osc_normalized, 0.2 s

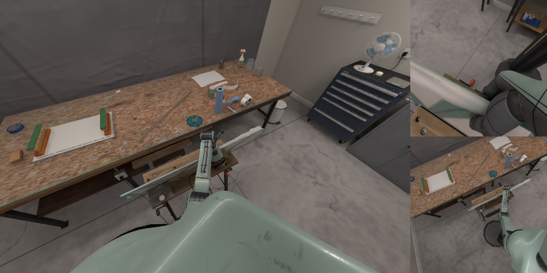R 285 -576 963, 37 -48 -79, -74 36 -57, 9, tips 20 43 148, 27 71 150, 5 71 150, -16 70 146. Base. Head -60 50. Camera 68 -67 1799, 32 -55 -77, -86 -51 0

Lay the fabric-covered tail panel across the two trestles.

[-0.032, 0.015, 0.038, -0.038, -0.043, -0.001, 1.00, 0.000, 0.000, 0.000, 0.000, 0.000, 0.000, 0.000, 0.000, 0.000, 0.000, 0.000, 0.000, 0.000, 0.000, 0.000, 0.000, 0.000]
